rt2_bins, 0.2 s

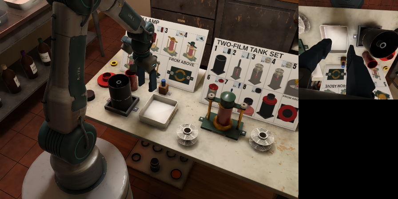R 463 9 177, 0 4 -100, 23 97 4, 46. Base. Camera -276 -473 945, 61 37 -70, 49 -87 -5

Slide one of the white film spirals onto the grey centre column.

0 125 91 118 128 127 115 125 128 128 128
